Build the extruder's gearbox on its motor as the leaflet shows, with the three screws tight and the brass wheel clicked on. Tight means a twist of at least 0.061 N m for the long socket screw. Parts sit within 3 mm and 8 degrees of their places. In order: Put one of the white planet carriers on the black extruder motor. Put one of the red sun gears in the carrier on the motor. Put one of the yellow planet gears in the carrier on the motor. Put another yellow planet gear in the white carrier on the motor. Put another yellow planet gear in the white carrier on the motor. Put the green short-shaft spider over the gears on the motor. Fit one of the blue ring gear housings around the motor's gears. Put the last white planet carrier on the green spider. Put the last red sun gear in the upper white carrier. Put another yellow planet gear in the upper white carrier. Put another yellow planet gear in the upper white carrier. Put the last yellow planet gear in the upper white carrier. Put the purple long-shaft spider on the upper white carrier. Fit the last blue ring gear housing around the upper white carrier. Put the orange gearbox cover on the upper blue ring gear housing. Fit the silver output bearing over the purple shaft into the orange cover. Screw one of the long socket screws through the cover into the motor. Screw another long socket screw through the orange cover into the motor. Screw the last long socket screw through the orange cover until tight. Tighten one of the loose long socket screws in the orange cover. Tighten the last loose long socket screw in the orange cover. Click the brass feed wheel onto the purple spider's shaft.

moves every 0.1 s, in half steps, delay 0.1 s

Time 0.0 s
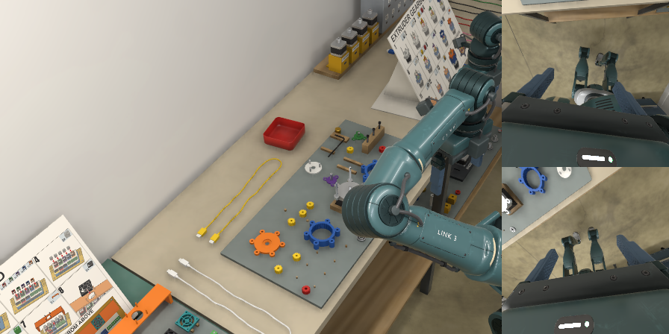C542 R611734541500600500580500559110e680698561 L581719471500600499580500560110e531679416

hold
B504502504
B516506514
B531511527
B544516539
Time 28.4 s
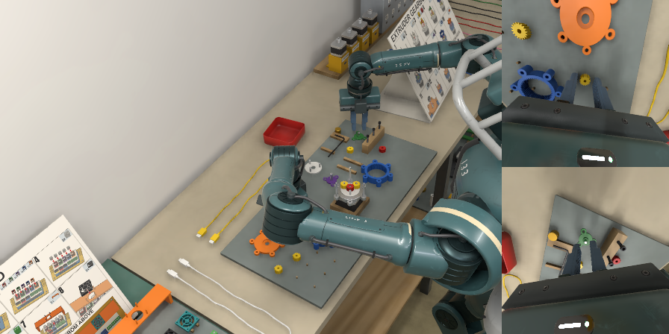C542 R550787596501600499600499498018e624724587 L495794514500600499448501585029e495712444

L500502500
hold
hold
hold
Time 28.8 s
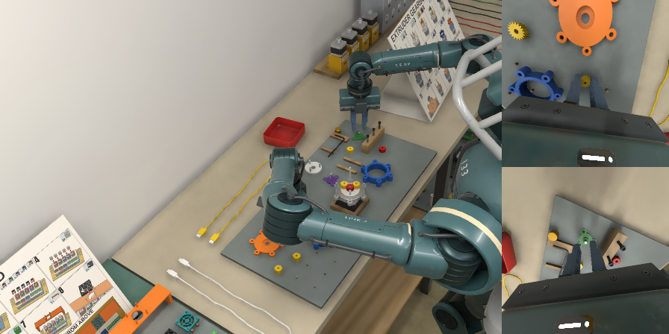C542 R550787596501600499600499498018e624724587 L495795514500600499448501585017e495712444

hold
L500496500
L500476500
L500450500
L507426501501496502500
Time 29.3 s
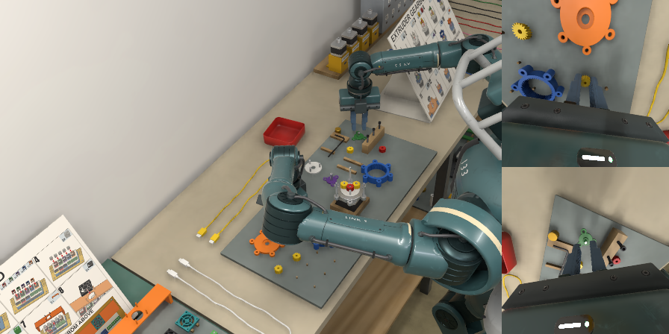C542 R550787596501600499600499498018e624724587 L495791514500600499448501585016e495711444

L519416503500488500500
L545418509500470500500e514448503
L572426515500452500500
L597440519500436500500
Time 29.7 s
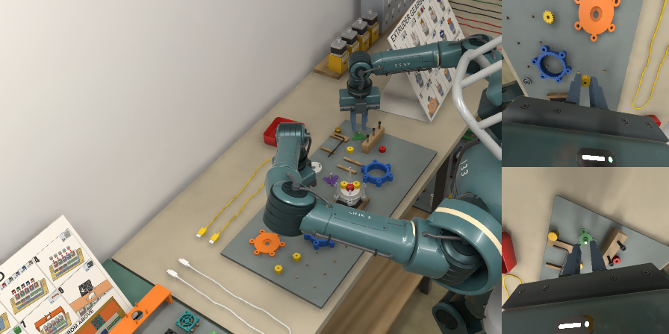C542 R550787596501600499600499498018e624724587 L501775515499600500435500576016e497703442

L610452523499426498500
L614466523499424498500
L608478524500428500500e538456549
L583508517500444500500e530474546
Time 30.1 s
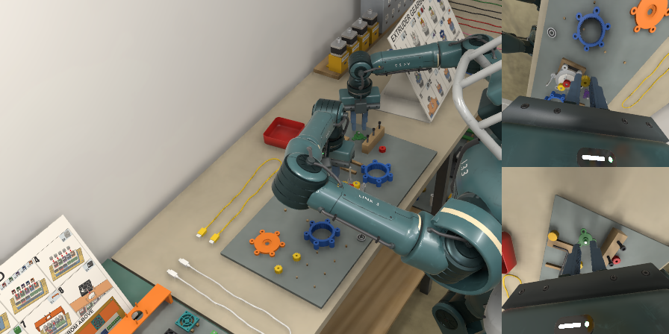C542 R550787596501600499600499498018e624724587 L524765520499600500406499534016e503693449

L554538510499462498500e518496538
L527550506501480497500
L510544502
L503524501500498500500
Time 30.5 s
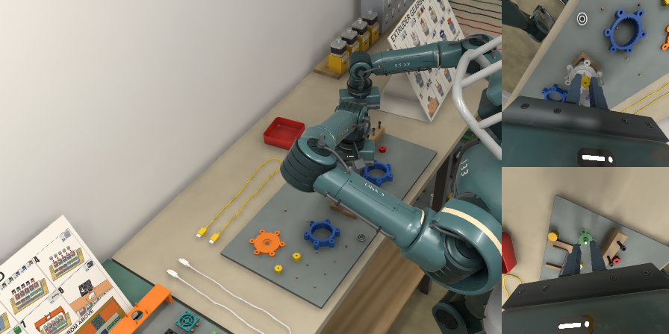C542 R550787596501600499600499498018e624724587 L534772522499600500401499511016e507690457

hold
hold
hold
R501512502 L498510501
R501524502 L498520501502498499500
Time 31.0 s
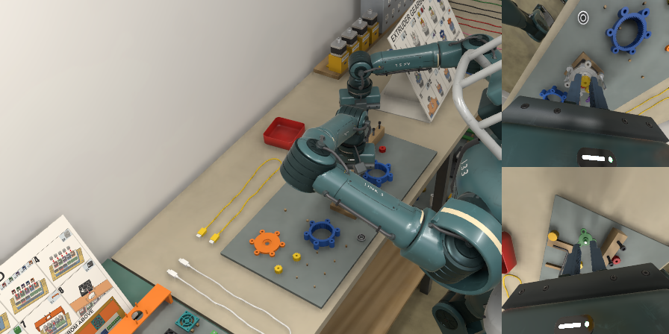C542 R550787596501600499600499498018e624724587 L534774522499600499401499511016e507691458

R501530502 L500528500502500499500
R498524501 L500526500
R500516500 L500516500500502500500
hold
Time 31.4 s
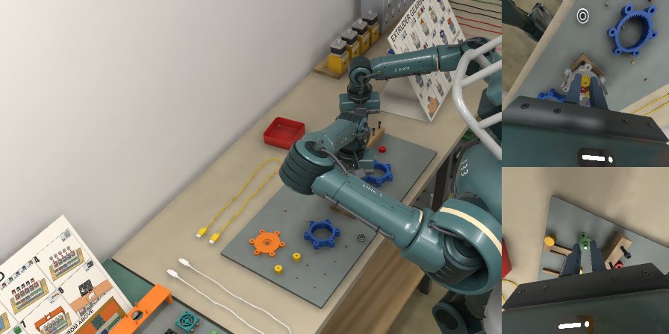C542 R550792596501600499600499498018e623726587 L534779522499600500401499511016e506694459

R501502502 L500502500
hold
hold
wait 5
R501500502500500500482 L500502500500500500510
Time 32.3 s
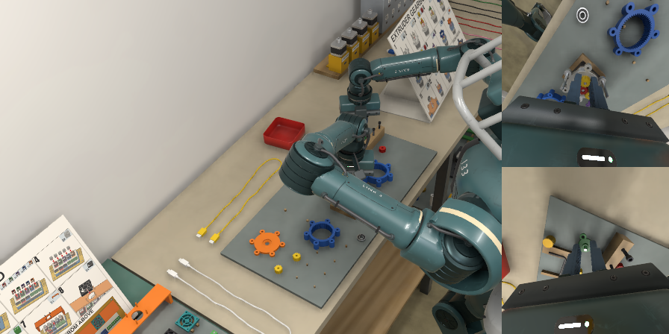C542 R551793596501600499600499498018e623727587 L534780522499600500401499511016e506694459

L500502500500500500508
hold
hold
hold
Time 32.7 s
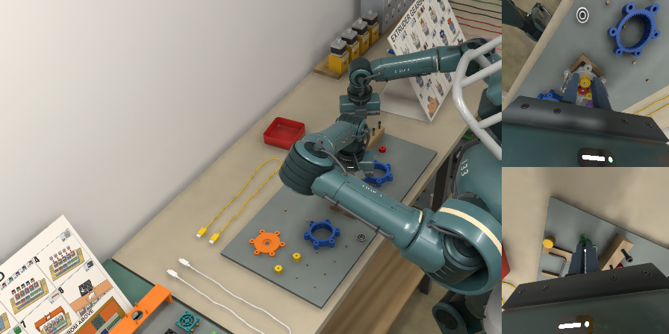C542 R551793597501600499600499498005e624727587 L534780522499600500401499511024e506694459

hold
R499486498 L500488500
R499464498 L500468500
R497440488500496500500e500466500 L495444498e503488492
R493426468500488500500 L485428491e503470471
R486426441500476500500 L463434479
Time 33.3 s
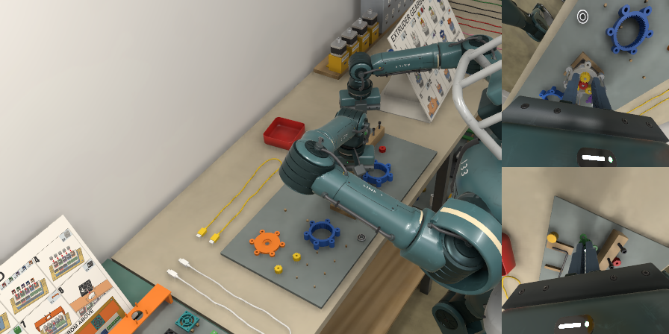C542 R550786596501600499600499499005e624723587 L534774522499600500401499511024e506692457

R480440413500466500500 L434460463
R477456395499458498500 L412490451
R476464386499454498500 L400510445
R474468383498454501500 L400518445498500501540e475520430
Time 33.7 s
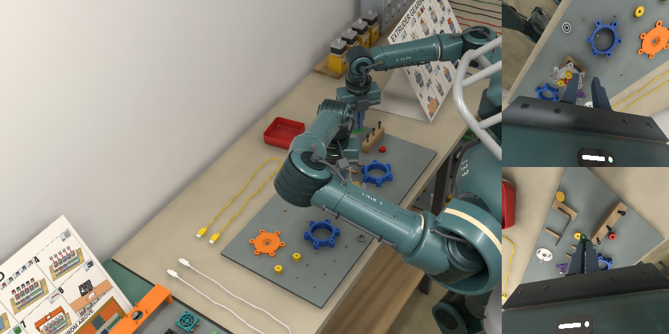C542 R547773580501600500598499521005e621717585 L521765516500600500401500511024e503690445

R476468382498454501500 L402522444498500501540e482518436
R476470382500454500500 L420526456500500500540e485520450
R474470383500452500500 L452536475500500500540
R476474386499454498500 L481532491501500502535
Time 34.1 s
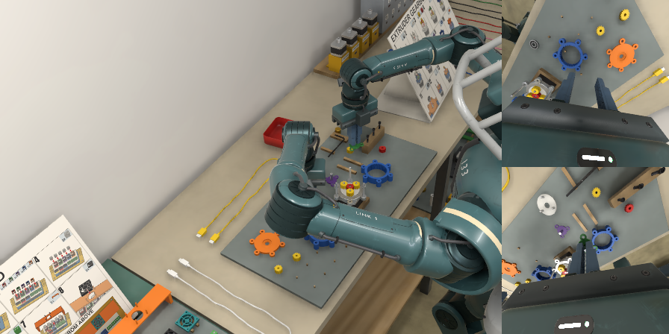C542 R541767555501600500585500553005e611713581 L502769504500600500401500511043e498694432

R477484390499456498500
R481504408498464501500 L499502498
R486532436498474501500
R492548466498486501500 L500500500
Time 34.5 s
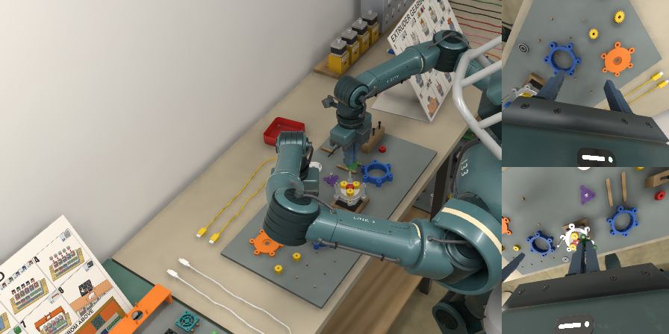C542 R536763533501600500565499576005e599712573 L500773503499600500401499511078e497696431

R496548486
R500534496
R499516498
R500504500
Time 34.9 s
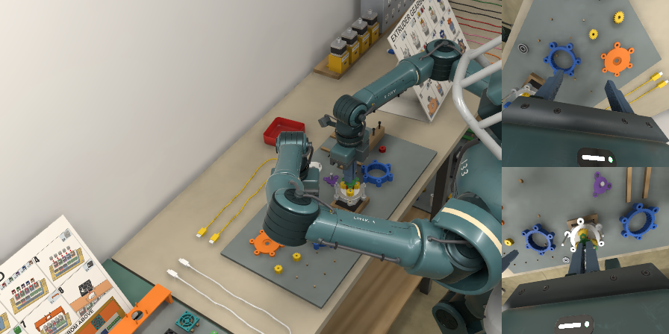C542 R535772528501600499560500580005e596716572 L499773503499600500401499511078e497696431

hold
hold
R500502500502500499500
R498504501502502499500
R498508501
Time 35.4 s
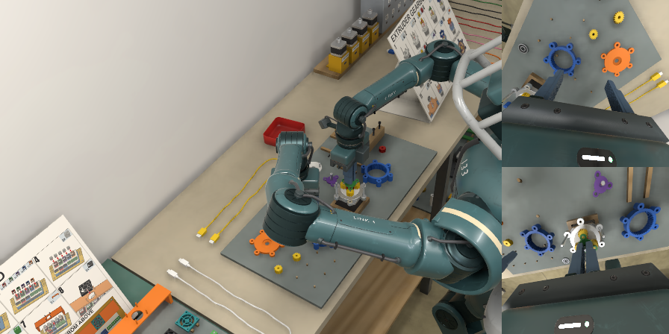C542 R535773528501600500560500580005e596717571 L500773503499600500401499511078e497696431

R501508502
R501510502
R500508500
hold
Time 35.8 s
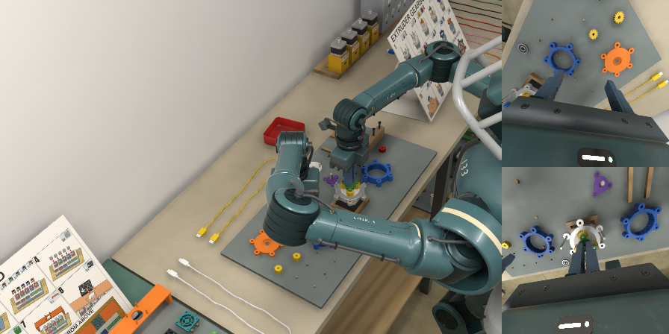C542 R535774528501600500561499580005e596717571 L500773503499600500401499511078e497696431

hold
R500504500500500500510
hold
hold
